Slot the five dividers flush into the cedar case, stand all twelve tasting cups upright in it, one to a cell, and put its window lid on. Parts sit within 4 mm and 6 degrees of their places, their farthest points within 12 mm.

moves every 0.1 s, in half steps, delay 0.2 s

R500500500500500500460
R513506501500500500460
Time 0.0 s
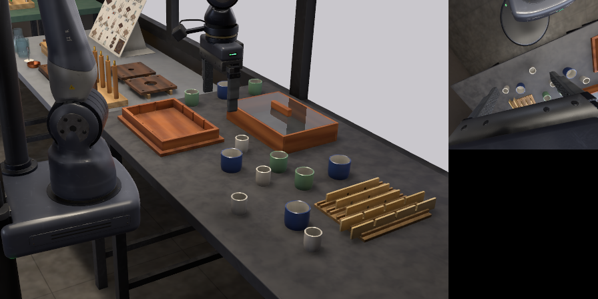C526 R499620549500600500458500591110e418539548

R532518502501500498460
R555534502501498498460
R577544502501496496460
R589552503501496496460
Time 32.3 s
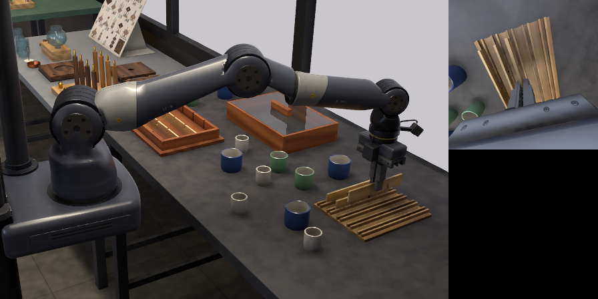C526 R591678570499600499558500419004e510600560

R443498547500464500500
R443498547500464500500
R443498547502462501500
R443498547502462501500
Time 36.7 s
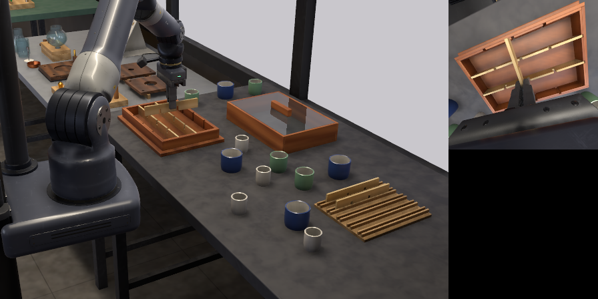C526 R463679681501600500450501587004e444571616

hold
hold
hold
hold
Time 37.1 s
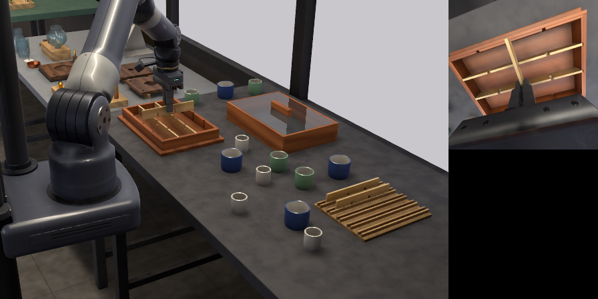C526 R462681682501600500449501586004e443573617

hold
R501500496
R503508493
R506514491501500503500
R505512493
R501506496
R498502499
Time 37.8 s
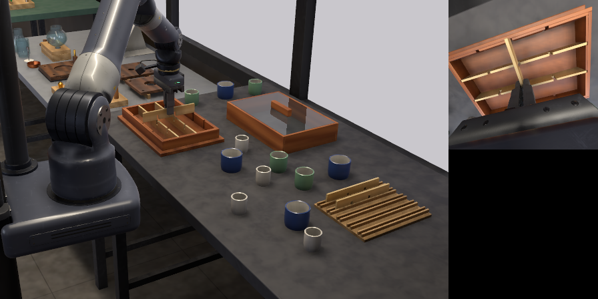C526 R463683681499600500449500586004e444573617

R495502502
R494502504
hold
R501502498
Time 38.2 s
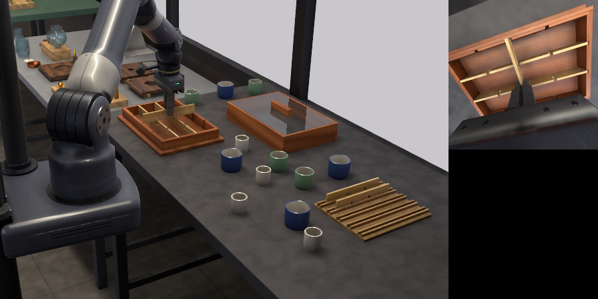C526 R463684682500600500449500586004e444574617

R501504496
R501506496
R501508496
hold
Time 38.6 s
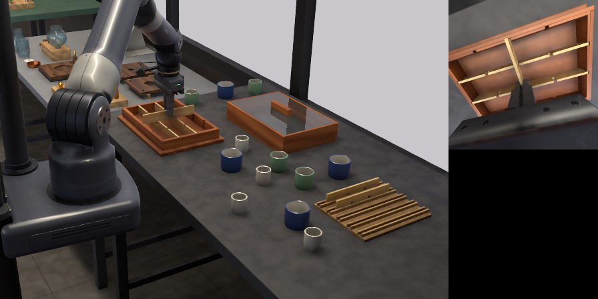C526 R463685681499600500449500586004e444574618

R501504498
hold
hold
hold
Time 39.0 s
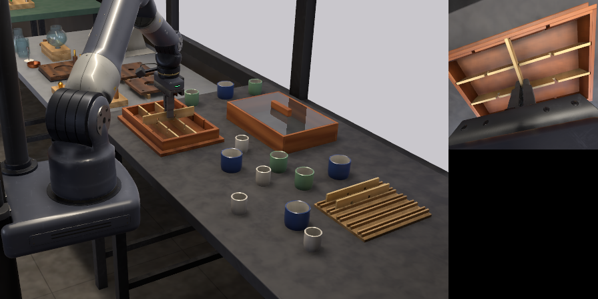C526 R463686681499600500449500586004e444575618

R501504498
R501516498
R501528498
R501530498
R499526497
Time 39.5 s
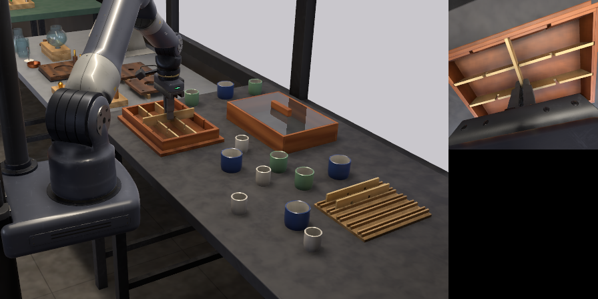C526 R463689681500600500449500586004e445576619

hold
hold
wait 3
R501506498500500500518
R501504498
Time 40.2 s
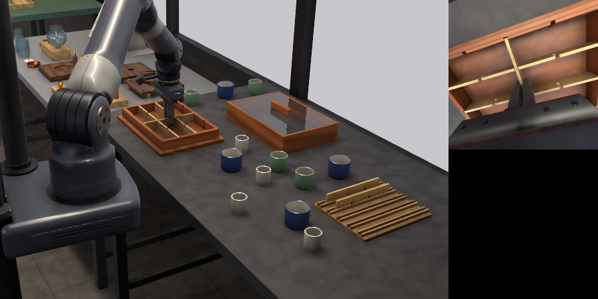C526 R463691682500600500449500586004e445578620

R501502498
hold
R500488496
R499464497
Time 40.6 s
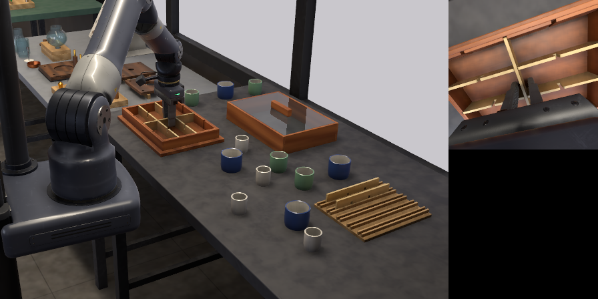C526 R463692682500600500449500586022e445578620

R505444493
R531450471
R557468447
R575486435
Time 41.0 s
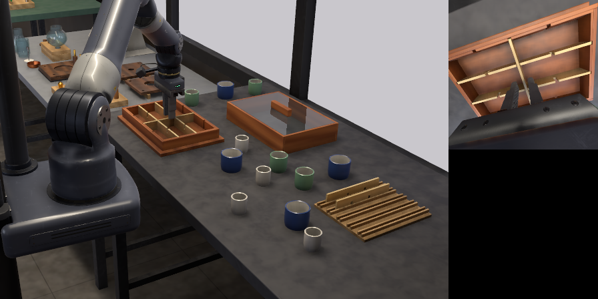C526 R467682677500600500449500586022e446572616

R581496431
R582500427
R580498426
R580498426499500497500
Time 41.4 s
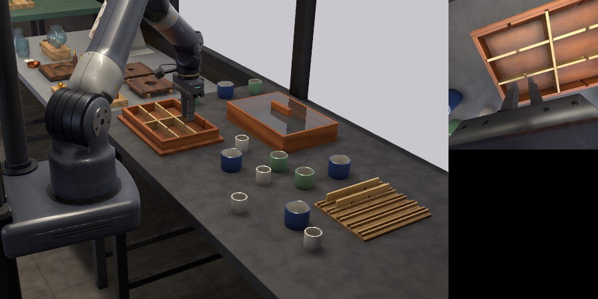C526 R484682663499600500449499586022e454567608

R582498427
R582500427
R582500427
R580498426
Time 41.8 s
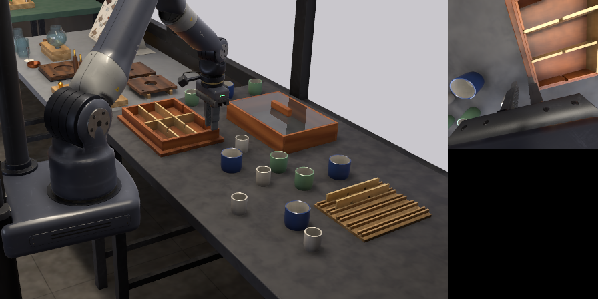C526 R502682647500600500449500586022e463565600

R580498426
R580498426
R582500427
R580500428
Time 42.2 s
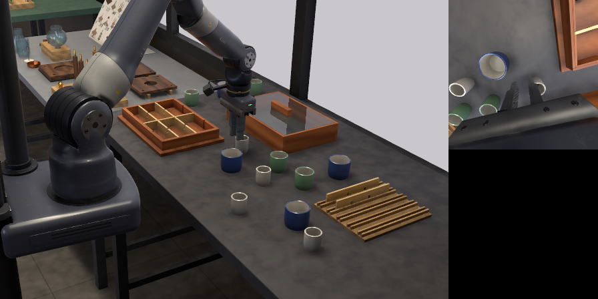C526 R519681631500600500449500586022e472565592

R580498426
R580498426
R582498427
R582500427
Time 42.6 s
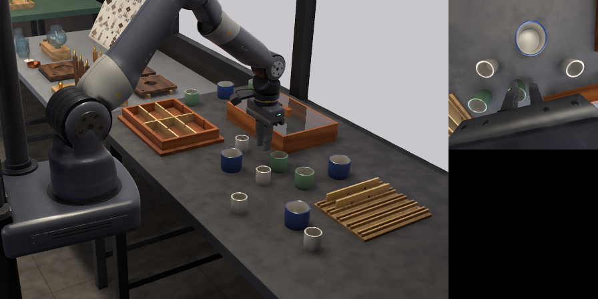C526 R535681618500600500449500586022e481567584

R582498427
R580500428
R580498428
R580500426
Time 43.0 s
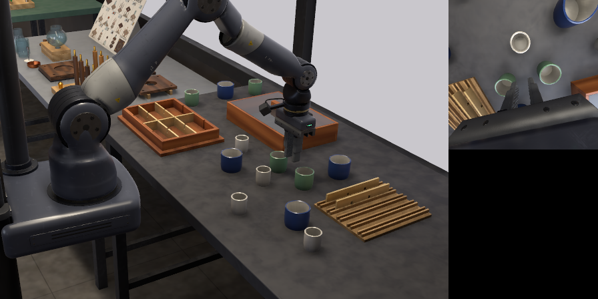C526 R555682600500600500449500586022e490573576

R580500426
R580500428
R579498430
R576498431500498500500
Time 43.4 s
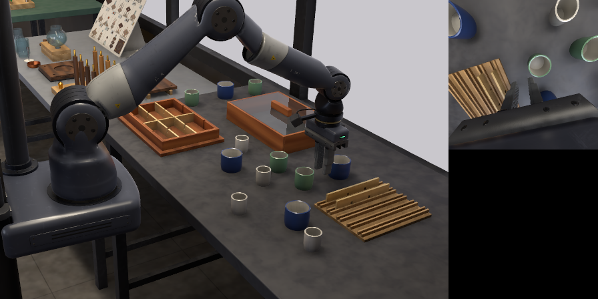C526 R570682587500600500449500586022e499581568

R568500436
R547508456
R527514476
R510510491
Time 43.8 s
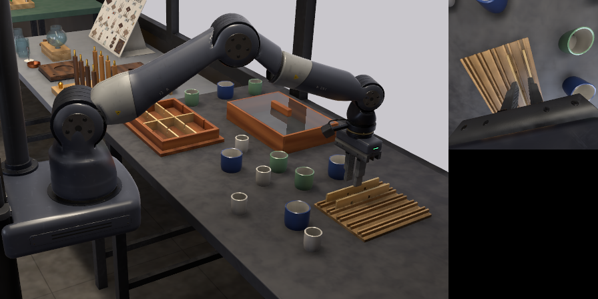C526 R585683573499600501448499585022e507593562

R501502496
hold
hold
hold
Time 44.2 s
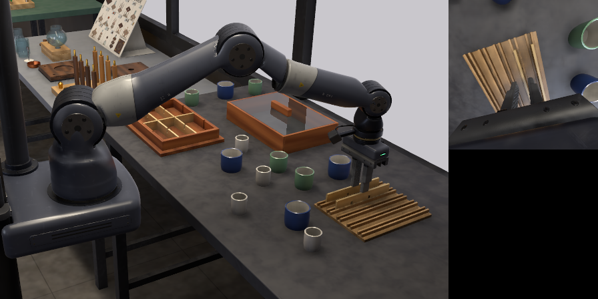C526 R586684573499600500448499585022e508595561

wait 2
R499502502
R510514508
R518526515
R516536515
R510534508
